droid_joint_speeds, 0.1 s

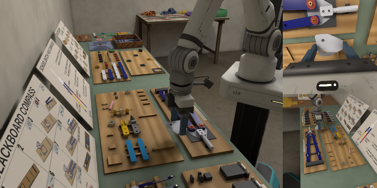R joints 17 34 113 -1 33 27, 529 -141 70, 1 -1 -100, 69 72 0, 73. Torso joints 505. Base. Camera 1147 132 511, -74 -50 -44, -55 83 -1

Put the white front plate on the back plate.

[-0.12, -0.32, 0.65, -0.01, -0.33, 0.12, 0.42, 0.000, 0.000, 0.000, 0.00]
